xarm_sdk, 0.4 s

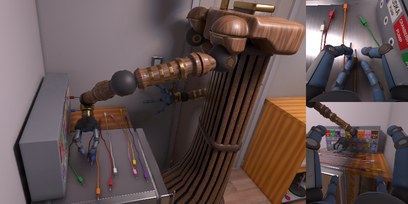R 318 -181 155, 88 45 17, 44 -59 -68, 195, tips 0 -110 179, 109 0 179, 0 109 179, -109 0 179. L 682 261 40, -11 71 -69, 62 59 51, 38, tips 0 29 178, 28 0 178, 0 -28 178, -30 0 178. Base. Camera 485 1170 810, -11 -88 -45, -99 7 10
right.set_servo_cartesian([318.2, -180.7, 155.0, -75.9, -45.6, -72.9])
right.set_gripper_position(850)
right.move_thumb(0.0, -109.6, 178.9)
right.move_index(109.4, 0.0, 179.0)
right.move_middle(0.0, 109.4, 179.0)
right.move_ring(-109.4, 0.0, 179.0)
left.set_servo_cartesian([681.9, 260.7, 39.6, 143.6, -30.8, 154.1])
left.set_gripper_position(164)
left.move_thumb(0.0, 29.3, 178.1)
left.move_index(27.9, 0.1, 177.8)
left.move_middle(-0.1, -28.0, 177.8)
left.move_ring(-30.4, -0.3, 177.9)
base.move(0.0, 0.0, 0.0)

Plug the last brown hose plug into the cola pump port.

right.set_servo_cartesian([318.2, -181.0, 155.0, -75.8, -45.5, -73.0])
left.set_servo_cartesian([690.1, 261.3, 36.1, 143.7, -30.5, 154.0])
left.set_gripper_position(180)
left.move_thumb(0.0, 29.5, 178.6)
left.move_index(29.5, 0.1, 178.7)
left.move_middle(-0.1, -31.0, 179.5)
left.move_ring(-29.9, -0.3, 178.8)
base.move(0.0, -0.1, 0.0)
